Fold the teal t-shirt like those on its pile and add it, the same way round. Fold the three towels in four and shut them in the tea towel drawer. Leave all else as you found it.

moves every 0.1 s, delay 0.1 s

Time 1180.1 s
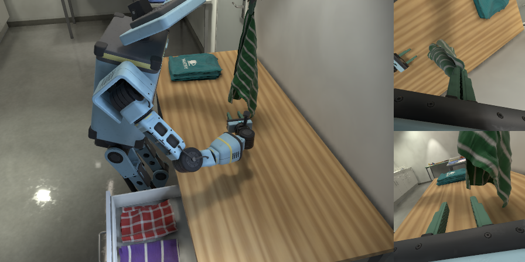C540 R547743571483509598598499517043e493729475 L564637615498596529558478579002e500610632

L500501501499494500500
L500500501500496500500
L499499501500497500500
L500500500
hold
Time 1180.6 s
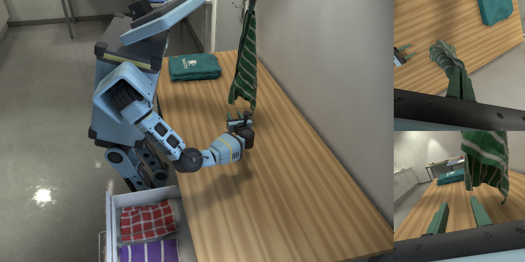C540 R547743571483509598598499517043e493729475 L563637615494596527547479586002e500610631

hold
hold
hold
hold
hold
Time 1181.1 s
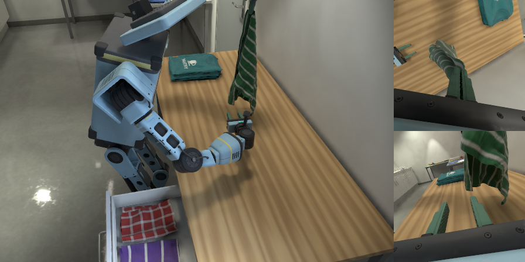C540 R547743571483509598598499517043e493729475 L563637615494596527546479586002e500610631

hold
hold
hold
hold
hold
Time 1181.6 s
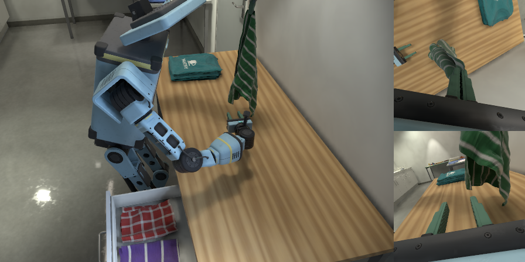C540 R547743571483509598598500517043e493730475 L564637615494596527547479586002e500610631

hold
hold
hold
hold
hold
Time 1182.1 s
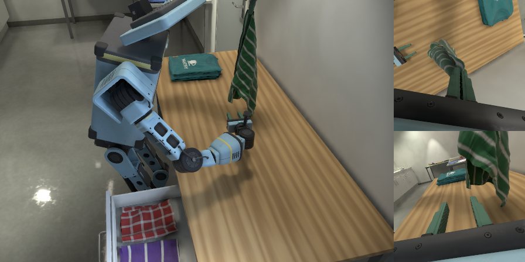C540 R547743571483509598598499517043e493730475 L564637615494596527547479586002e500610631

R500501502
R500501505
R500502508501501500500e501499505
R501503511501502500500
R501504514501503501500
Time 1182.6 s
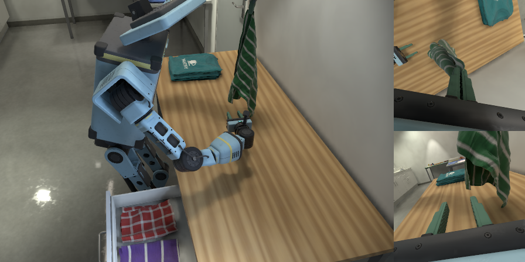C540 R548743573484508598599499516043e493729476 L563637615494596527547479586002e500610631

R500506517501503501500
R501505520501503500500
R501505522502504500500
R501506523502504500500
R500506522501504501500
